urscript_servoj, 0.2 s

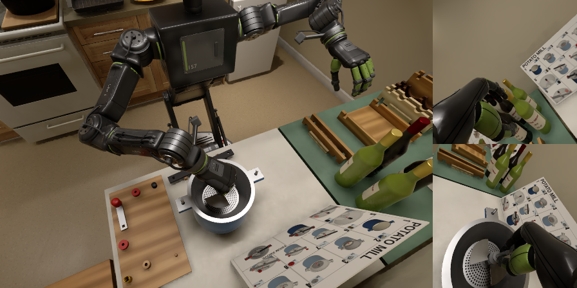R joints 68 38 -54 92 79 -75 -11, 539 -125 180, -1 0 -100, 55 83 -1, 0, tips 15 36 124, 16 55 125, 6 46 63, -10 43 56, -22 41 51. L joints 141 80 -120 132 55 -64 58, 472 317 339, 45 10 -89, -89 3 -45, 51, tips 15 -14 124, 21 -80 125, 4 -80 126, -13 -80 122, -28 -82 109. Torso joints 405. Base. Camera 775 -247 759, -53 24 -81, 40 91 0
servoj([1.1828, 0.6648, -0.9464, 1.6089, 1.3820, -1.3111, -0.1859]) # right
rq_move(255) # right
set_thumb([0.015, 0.036, 0.124]) # right
set_index([0.016, 0.055, 0.125]) # right
set_middle([0.006, 0.046, 0.063]) # right
set_ring([-0.010, 0.043, 0.056]) # right
set_little([-0.022, 0.041, 0.051]) # right
servoj([2.4523, 1.3916, -2.0936, 2.2996, 0.9518, -1.1197, 1.0069]) # left
rq_move(120) # left
set_thumb([0.015, -0.014, 0.124]) # left
set_index([0.021, -0.080, 0.125]) # left
set_middle([0.004, -0.080, 0.126]) # left
set_ring([-0.013, -0.080, 0.122]) # left
set_little([-0.028, -0.082, 0.109]) # left
set_torso([0.405])
set_base([0.000, 0.000, 0.0000])

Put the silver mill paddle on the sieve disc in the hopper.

servoj([1.1682, 0.6721, -0.9432, 1.6161, 1.3808, -1.2954, -0.2013]) # right
set_thumb([0.017, 0.048, 0.120]) # right
set_index([0.018, 0.044, 0.121]) # right
set_little([-0.022, 0.041, 0.050]) # right
rq_move(121) # left
set_thumb([0.015, -0.013, 0.124]) # left
set_middle([0.004, -0.080, 0.125]) # left
set_base([0.000, 0.000, 0.0002])
